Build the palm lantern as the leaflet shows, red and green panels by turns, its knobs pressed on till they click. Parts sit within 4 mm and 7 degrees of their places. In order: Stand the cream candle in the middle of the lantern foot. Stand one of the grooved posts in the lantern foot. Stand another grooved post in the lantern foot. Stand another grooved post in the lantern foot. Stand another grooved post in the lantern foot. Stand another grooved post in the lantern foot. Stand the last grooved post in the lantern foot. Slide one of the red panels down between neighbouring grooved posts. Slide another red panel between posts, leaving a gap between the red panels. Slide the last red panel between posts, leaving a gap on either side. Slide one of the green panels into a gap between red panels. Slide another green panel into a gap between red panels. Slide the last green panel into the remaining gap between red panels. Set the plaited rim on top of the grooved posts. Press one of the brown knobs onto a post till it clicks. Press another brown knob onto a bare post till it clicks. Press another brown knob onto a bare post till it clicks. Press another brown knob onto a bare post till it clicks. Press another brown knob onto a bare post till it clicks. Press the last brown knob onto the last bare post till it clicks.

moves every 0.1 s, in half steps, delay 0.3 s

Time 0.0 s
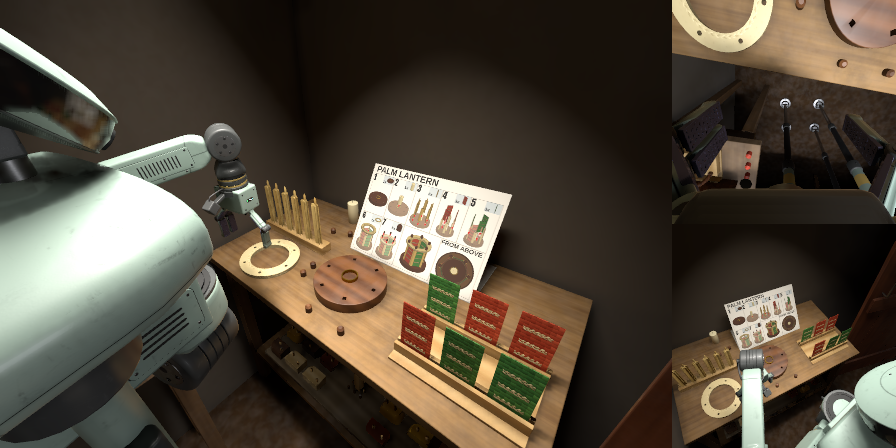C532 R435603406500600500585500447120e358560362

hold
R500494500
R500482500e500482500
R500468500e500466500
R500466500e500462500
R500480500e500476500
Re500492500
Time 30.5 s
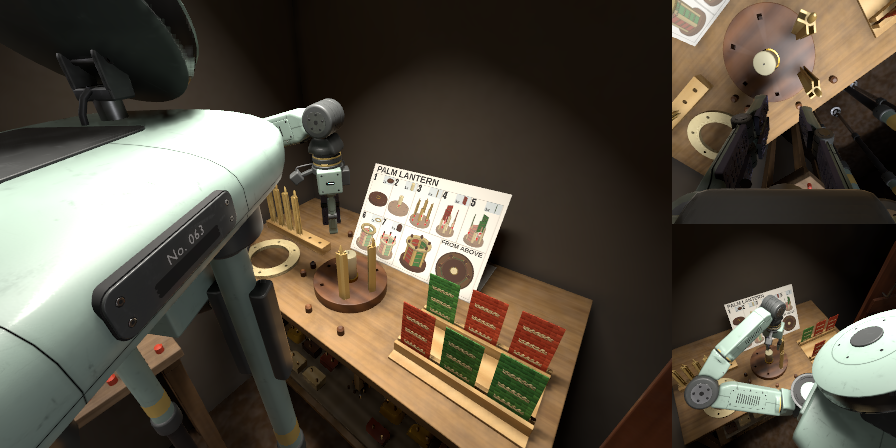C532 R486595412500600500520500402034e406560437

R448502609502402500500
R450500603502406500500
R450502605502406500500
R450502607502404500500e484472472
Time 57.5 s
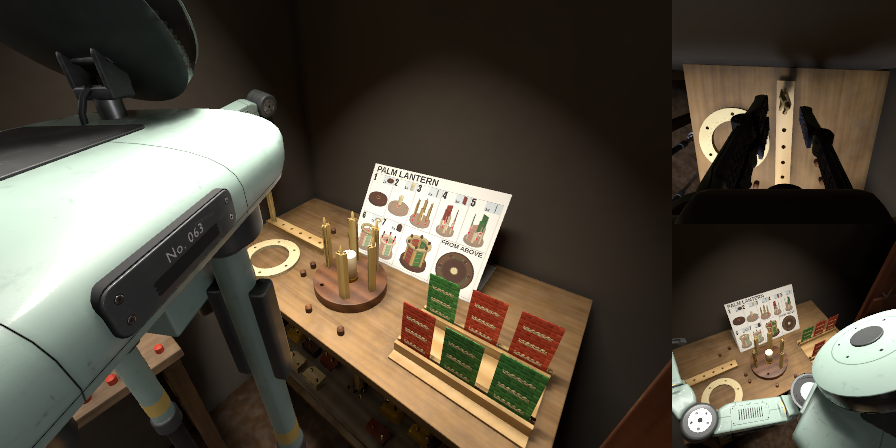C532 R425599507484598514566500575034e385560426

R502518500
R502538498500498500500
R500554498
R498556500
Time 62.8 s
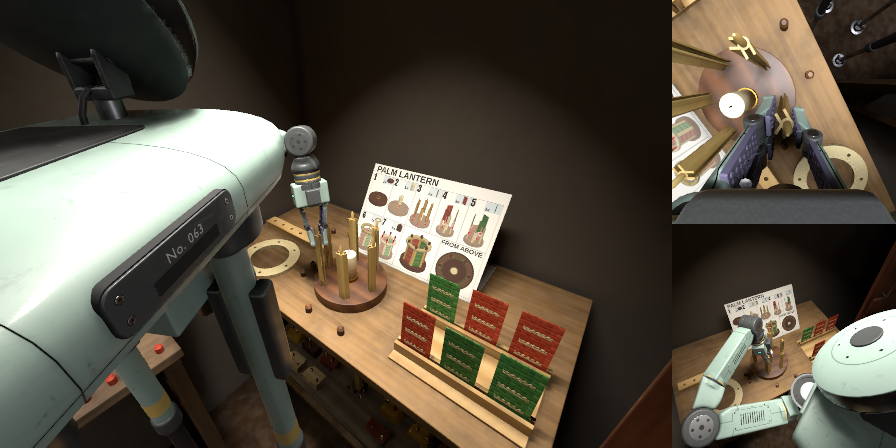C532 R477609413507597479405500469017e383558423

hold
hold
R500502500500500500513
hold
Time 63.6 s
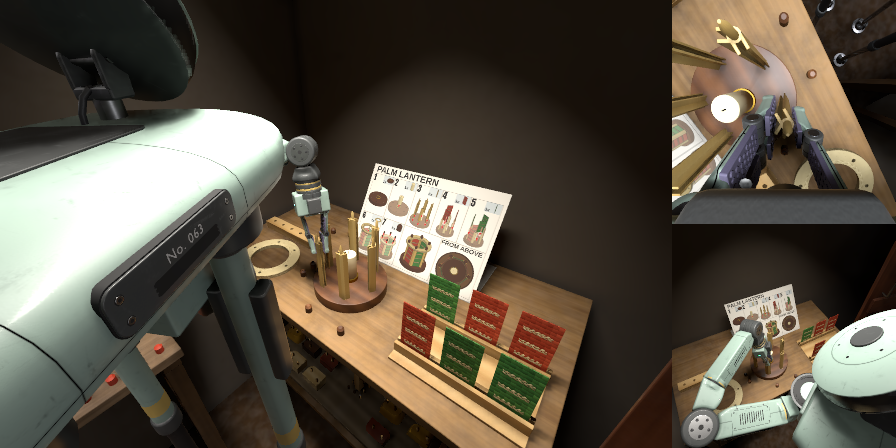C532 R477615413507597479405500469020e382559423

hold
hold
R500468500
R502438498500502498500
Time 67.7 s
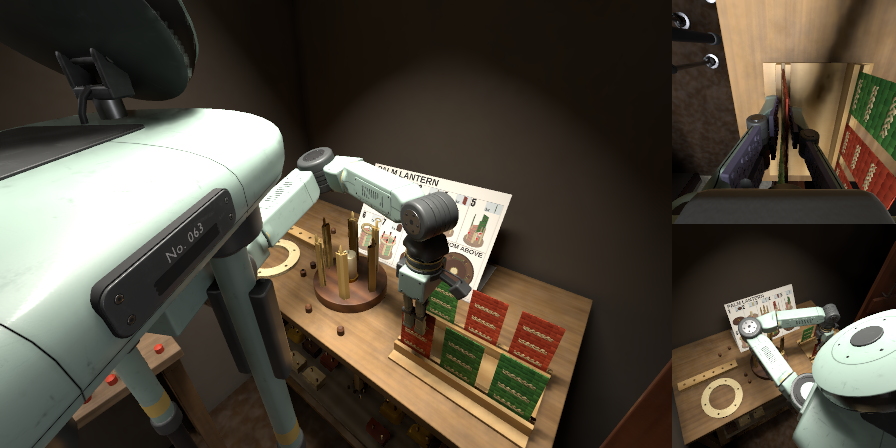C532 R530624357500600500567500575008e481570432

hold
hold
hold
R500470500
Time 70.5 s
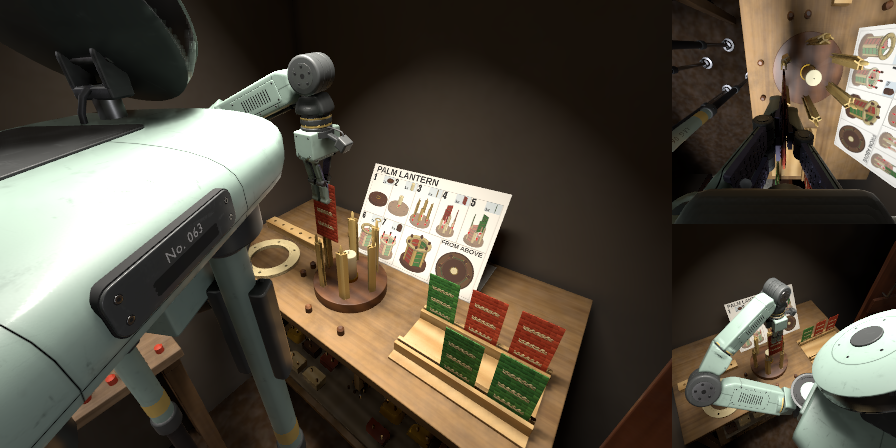C532 R484575405500600500567500574003e406551433

hold
R502508500
R504520500
R502536500
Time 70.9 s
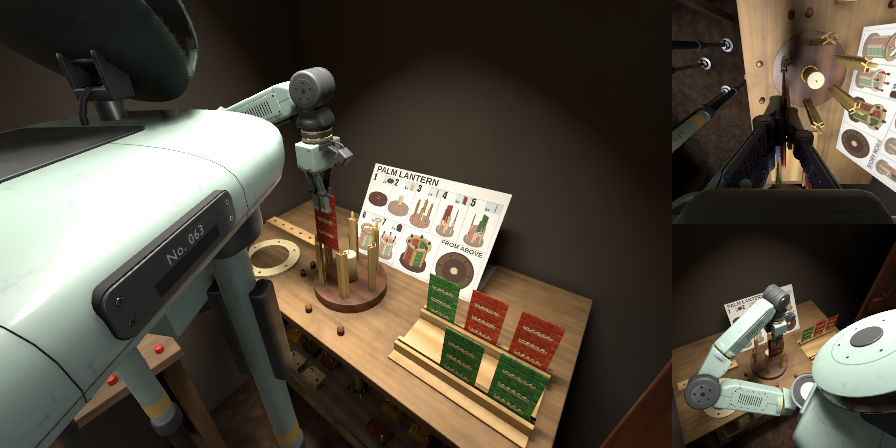C532 R484580405500600500567500574003e406553434

R500548500
R500570500
R502584500e478520500
R500594500e470510492
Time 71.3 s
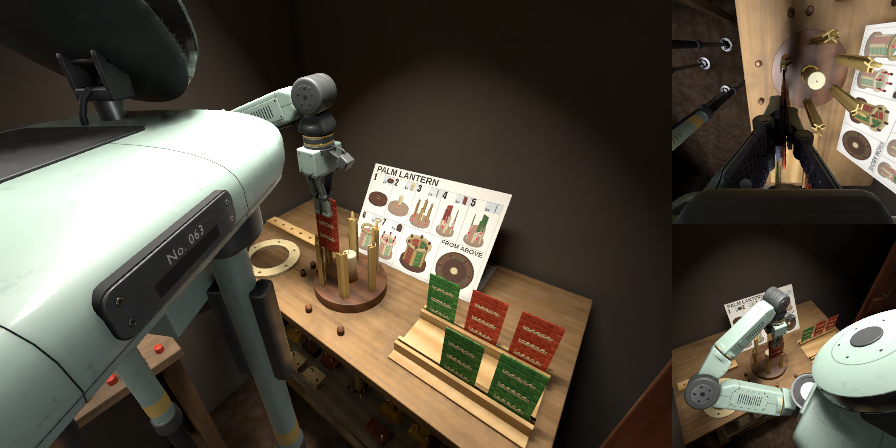C532 R484585405500600500567500574003e405556435

R498590500e476516496
R498586500
R500574500
R500556500
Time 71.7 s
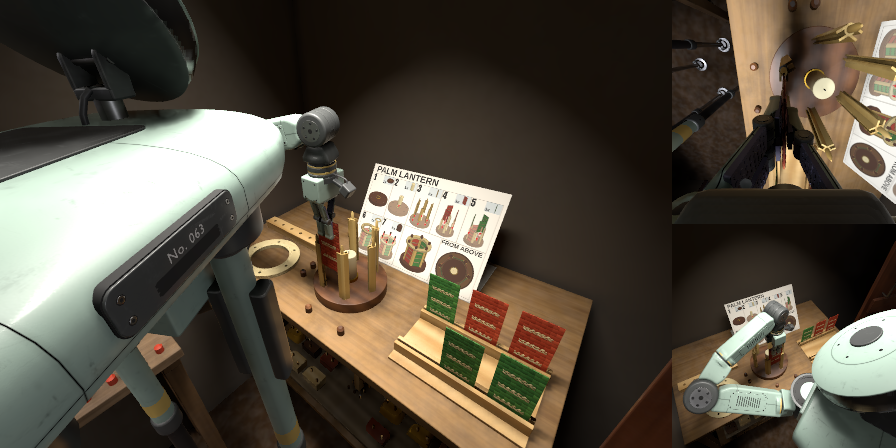C532 R485603405499600500567500575003e401560435

R500538500
R500520500
hold
hold
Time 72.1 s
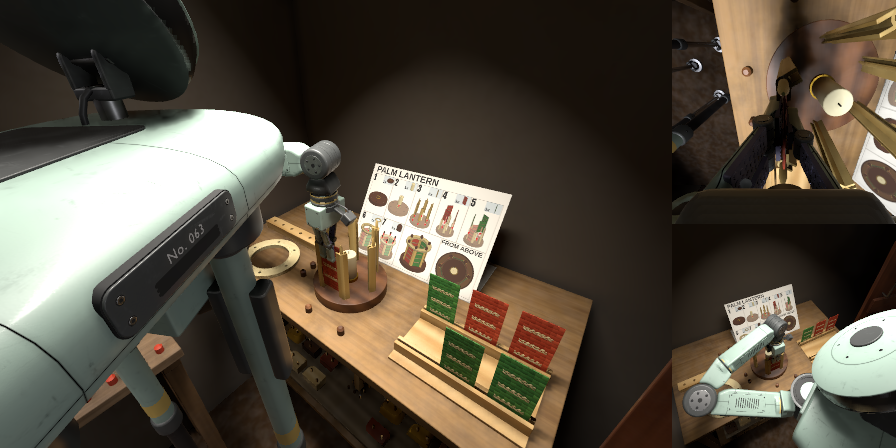C532 R484616405500600500567500574003e400565436

R500502500500500500510
hold
hold
hold
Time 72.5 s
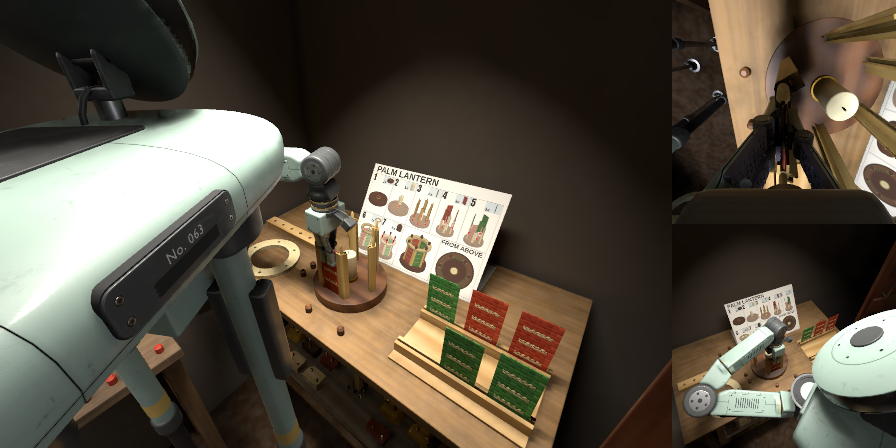C532 R484619405500600500567500574003e400566436

hold
hold
hold
hold
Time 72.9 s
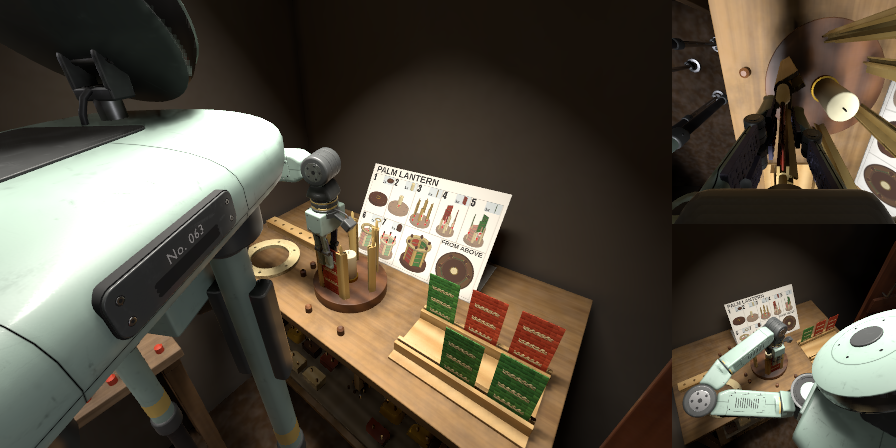C532 R484619405500600500567500574016e400566436

R500470500500500500506
R500440500
R502412500
R510406496
R540428481
R571462463
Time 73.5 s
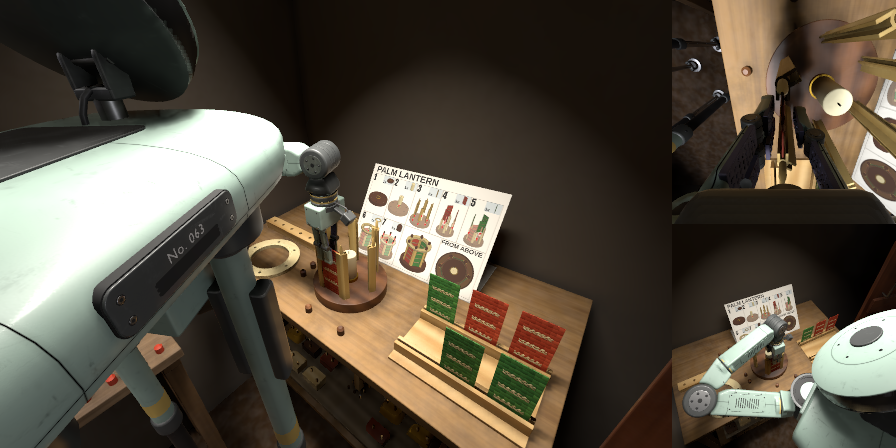C532 R484611405500600500567500575022e400561435

R593488453
R599500450e626484522
R597508451e630504522
R597512453e632524520
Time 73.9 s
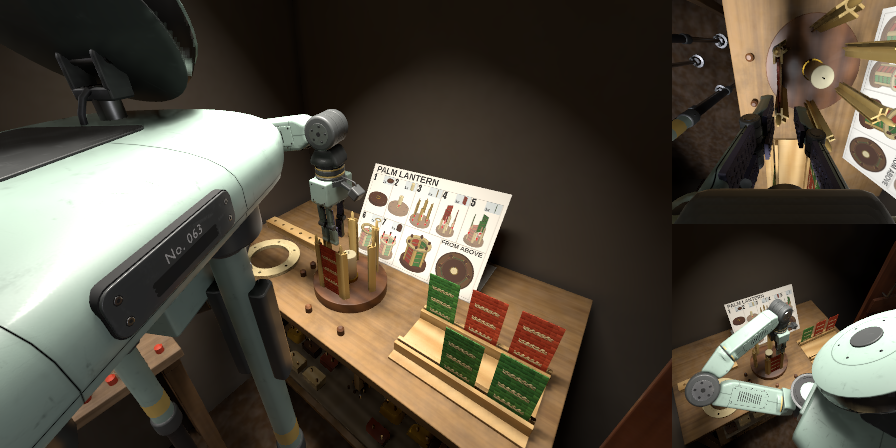C532 R494598401500600500567500574022e416550436

R595512453500498498500e624514504
R595514451
R597512451e614508484
R597512453e616526482
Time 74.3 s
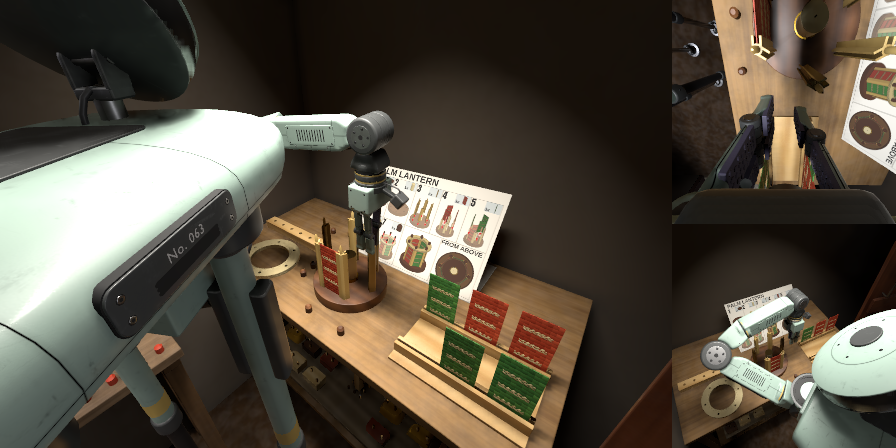C532 R512599392499600500567500574022e437552439

R599514450e612522472
R599514450
R597512451
R597512453
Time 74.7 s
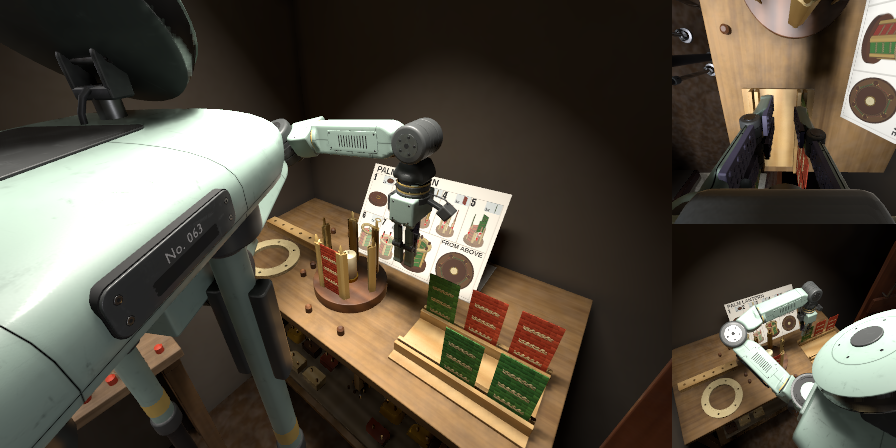C532 R534602381499600500566501575022e467555434

R595514453
R591518455
R575526463
R552530475
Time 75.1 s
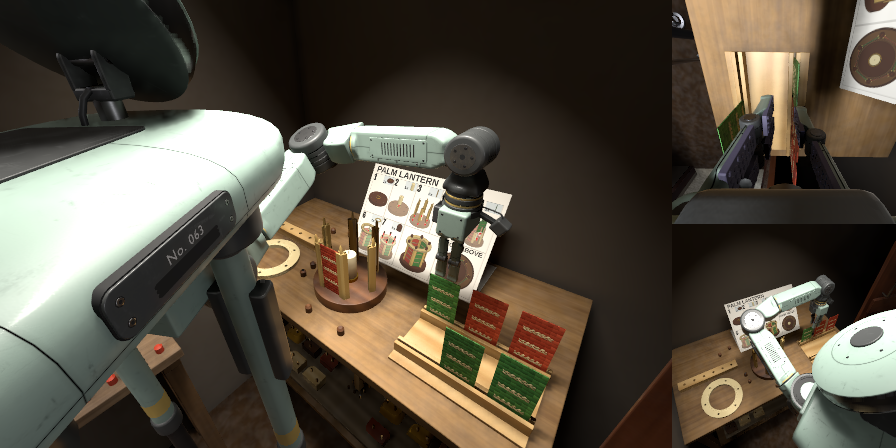C532 R552604372499600500566501575022e482555426

R526522490
hold
hold
hold
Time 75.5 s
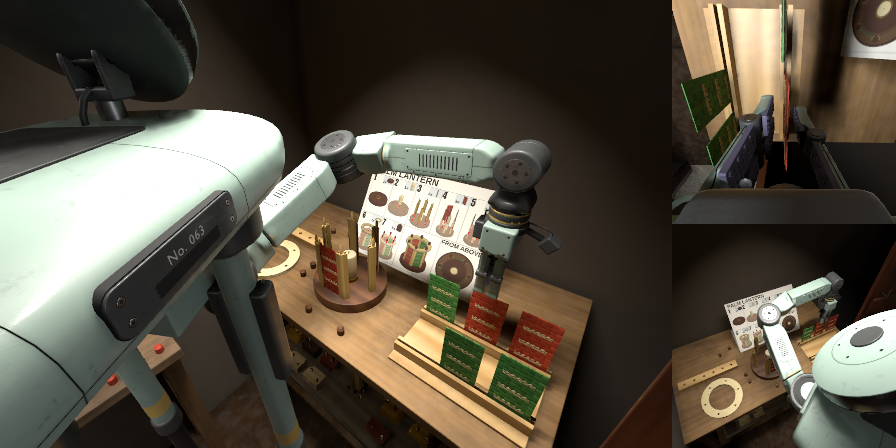C532 R568609363499600500566500575022e496558416

R500518500500502500500
R498536500
R498550500
R498552500
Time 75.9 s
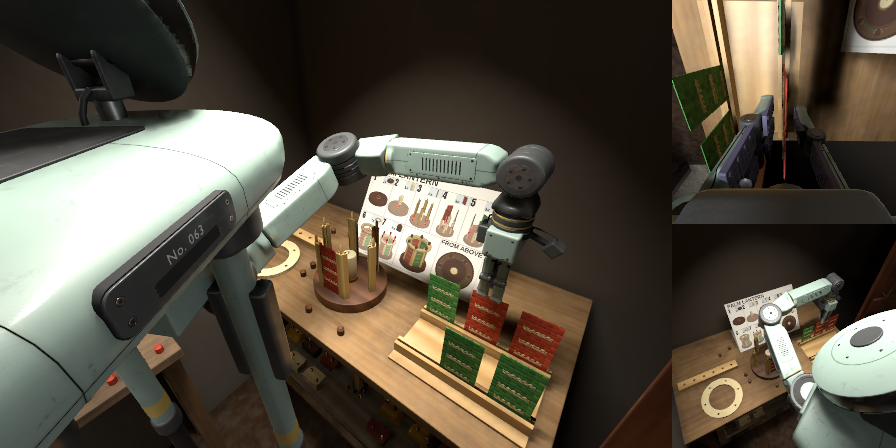C532 R568610363500600500566500575022e496558416

R500550500
R500540502
R500524500
hold
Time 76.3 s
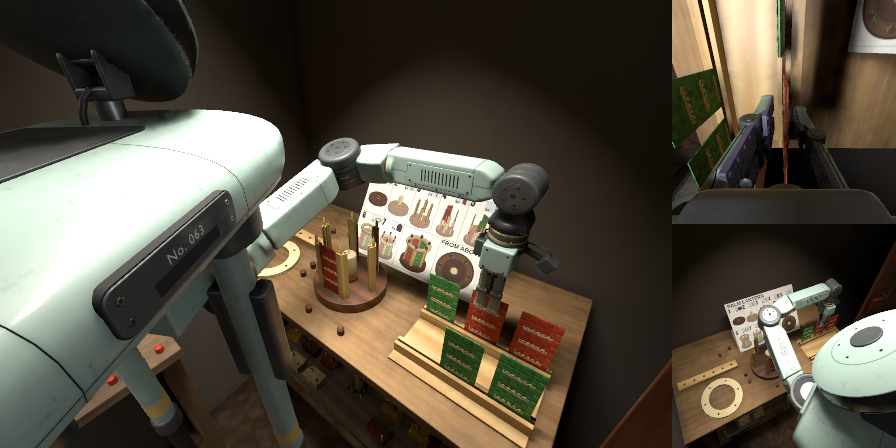C532 R568619363500600500567500574022e496562418

hold
hold
R500500500500500500478
hold
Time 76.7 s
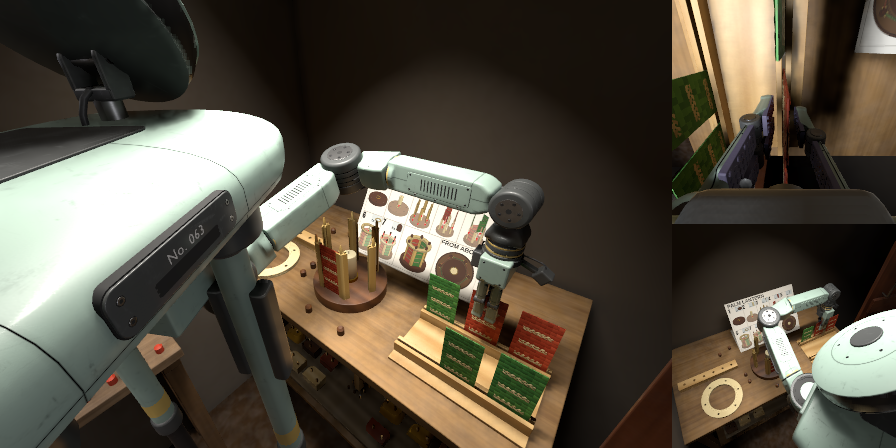C532 R568624363500600500567500574022e497565419

hold
hold
hold
hold
hold
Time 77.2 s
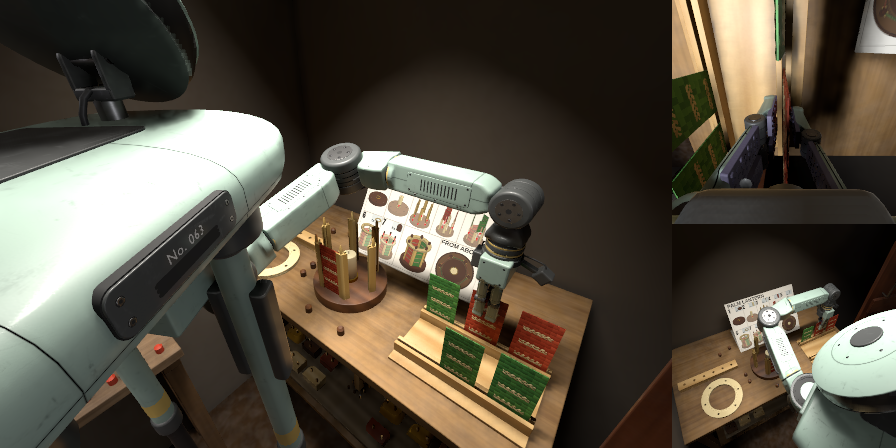C532 R568624363500600500567500574011e497565419

hold
hold
hold
R500470500
